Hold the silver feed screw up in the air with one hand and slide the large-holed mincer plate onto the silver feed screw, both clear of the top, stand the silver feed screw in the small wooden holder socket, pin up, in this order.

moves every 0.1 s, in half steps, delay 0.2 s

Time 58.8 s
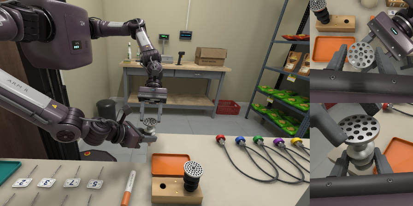C525 R502592368573543553559500419045e399508314 L499575364495566425400500507053e474495481

hold
L496500502
L496502502
L497506504
L497510504
L497508504
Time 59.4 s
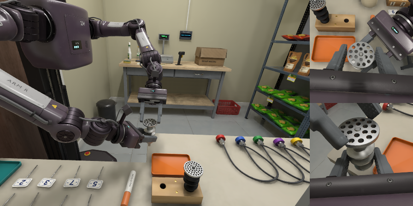C525 R502592368574542553559500419045e399508314 L499576364495566425400500507053e474496480

L499504503
hold
hold
hold
L497498504500500500515
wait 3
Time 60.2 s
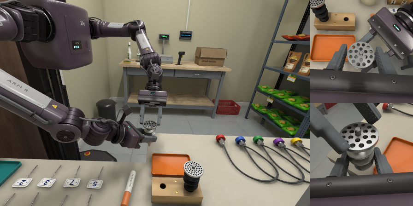C525 R502592368573543553559500419045e399508314 L499578364495566425400500507053e474497480

hold
hold
L496492506
L498486514
R500496496500504500500 L501474529
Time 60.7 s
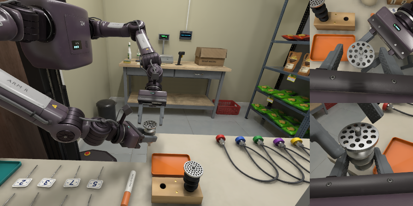C525 R502592368573542553559500419045e399508314 L499578364495566425400500507068e474497480

R503494483501508502500 L501460546
R509490457499518503500 L501450558
R521484422496532505500 L501446563
R527480399496540505500 L501452554
R530482388496546502500 L501462542
